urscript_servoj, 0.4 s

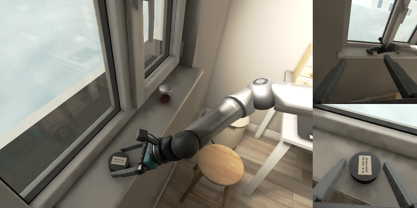R joints 28 64 -43 92 -164 49 71, 526 -456 32, 71 -37 -59, -47 -88 -1, 80. L joints 16 42 1 134 -88 60 -1, 374 65 285, 43 -88 -19, -83 -47 30, 80. Torso joints 383. Camera 526 -116 571, -23 -70 -67, -96 29 2
servoj([0.4890, 1.1165, -0.7461, 1.5980, -2.8677, 0.8612, 1.2447]) # right
rq_move(1) # right
servoj([0.2868, 0.7399, 0.0208, 2.3423, -1.5385, 1.0451, -0.0184]) # left
rq_move(0) # left
set_torso([0.383])

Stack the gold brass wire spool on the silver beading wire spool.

servoj([0.5462, 1.1682, -0.7376, 1.6739, -2.7120, 0.9704, 1.1590]) # right
